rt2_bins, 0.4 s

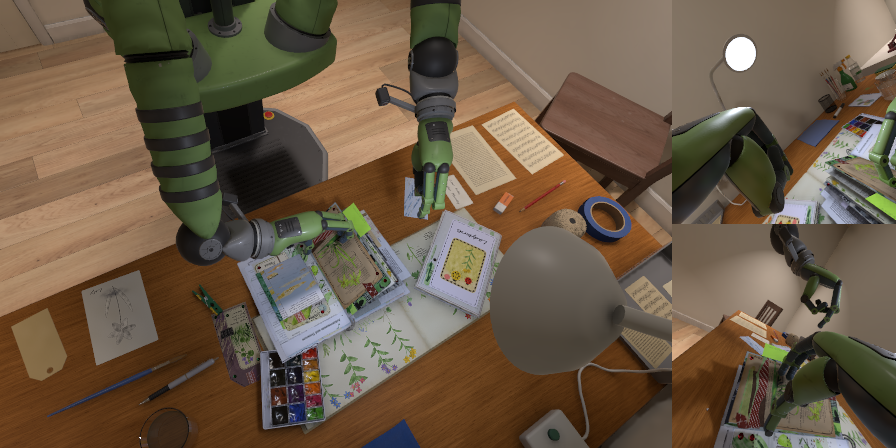R 654 -80 61, 9 47 -88, 22 85 47, 62, tips 15 2 145, 23 79 143, 6 79 143. L 729 63 188, 46 -20 -87, -76 42 -50, 0, tips 22 -48 91, 15 -42 144, 7 -34 81. Camera 918 -281 734, -37 32 -87, 50 86 10

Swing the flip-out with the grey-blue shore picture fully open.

0 128 127 124 128 128 128 122 128 128 128 128 128 128 128 128 128 128 128 128 128 128 128 255 128 128 128 128 128 128 128 128 128
